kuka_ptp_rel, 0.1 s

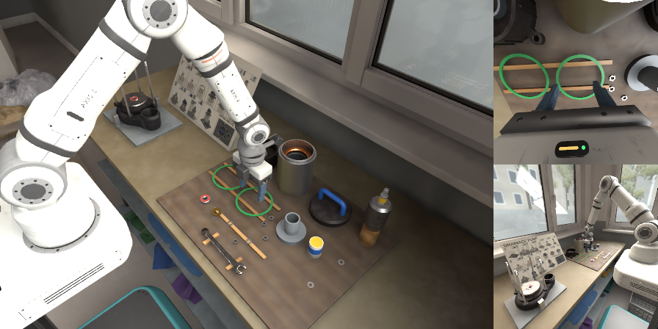R joints 17 41 115 1 24 -19, 515 -141 63, 0 1 -100, 1 -100 -1, 66. Torso joints 563. Base. Camera 45 -650 809, 49 55 -68, 74 -67 -1

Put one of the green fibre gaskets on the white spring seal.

PTP_REL {A1 0.01, A2 0.11, A3 -0.09, A4 0.00, A5 -0.01, A6 -0.01}
